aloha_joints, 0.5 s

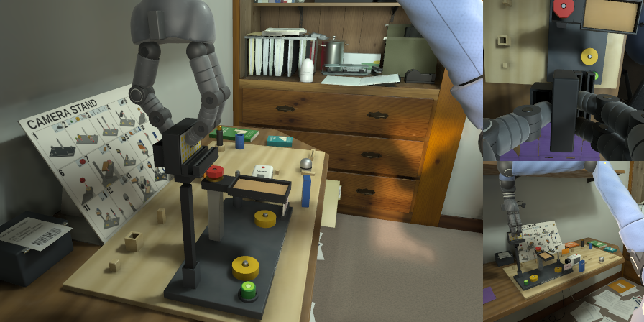R joints -22 147 25 92 -77 52 -9, 716 -449 310, -2 3 -100, -65 76 4, 18, tips 0 -21 176, 15 20 178, -15 20 178. Torso joints 413. Base. Camera 913 -4 461, -51 -77 -39, -83 56 0
[-0.379, 2.558, 0.444, 1.607, -1.349, 0.912, -0.149, 0.12, 0.000, -0.021, 0.176, 0.015, 0.020, 0.178, -0.015, 0.020, 0.178, 0.413, 0.000, 0.000, 0.000]

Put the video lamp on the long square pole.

[-0.381, 2.557, 0.444, 1.608, -1.346, 0.910, -0.146, 0.02, 0.000, 0.009, 0.161, 0.015, -0.005, 0.167, -0.015, -0.003, 0.168, 0.413, 0.000, 0.000, 0.000]
